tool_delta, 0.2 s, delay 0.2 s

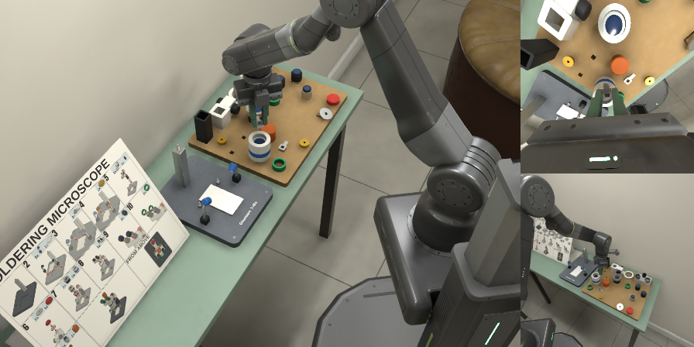R -11 1133 1116, 3 99 -11, 96 0 28, 17. Base. Camera 1236, -1 77 64, 100 1 0

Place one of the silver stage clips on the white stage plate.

R439418502506499538490 B500500500
